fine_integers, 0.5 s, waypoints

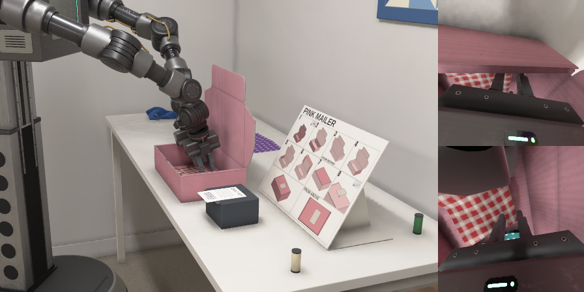R 639 -66 814, 13 29 -95, 82 50 27, 24. L 596 5 813, 32 -1 -95, 82 51 27, 24. Base. Camera 1055 -1743 1412, -21 93 -29, 98 22 1
63934,-6599,81357,-14696,-27060,-5022,2434,59583,483,81323,14154,24710,2135,2408,0,0,0

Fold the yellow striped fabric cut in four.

60425,-9320,90212,-15170,-26877,-4232,2434,55369,-669,90087,14604,24877,1671,2408,-1,0,0
